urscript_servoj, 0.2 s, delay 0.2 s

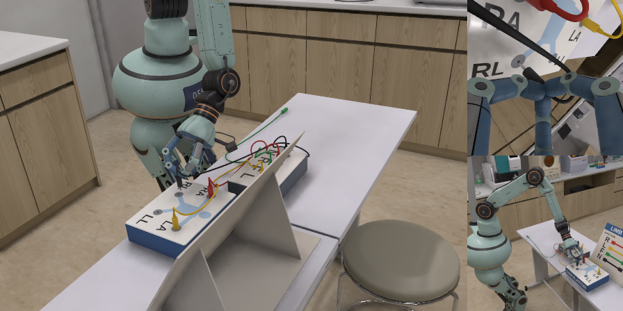R joints 36 49 108 -104 38 159, 337 -468 842, -7 -75 -66, -7 -65 75, 2, tips 0 -9 130, 9 2 133, -8 2 133. Torso joints 290. Base. Camera 967 -1180 1417, -48 73 -49, 85 52 -6
servoj([0.6251, 0.8479, 1.8860, -1.8192, 0.6681, 2.7749])
rq_move(252)
set_thumb([0.000, -0.009, 0.130])
set_index([0.009, 0.002, 0.133])
set_middle([-0.008, 0.002, 0.133])
set_torso([0.290])
set_base([0.000, 0.000, 0.0000])

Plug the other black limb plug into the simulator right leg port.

servoj([0.6334, 0.8688, 1.8867, -1.8723, 0.6810, 2.8327])
rq_move(255)
set_thumb([0.000, -0.006, 0.128])
set_index([-0.003, -0.001, 0.125])
set_middle([0.004, -0.002, 0.125])
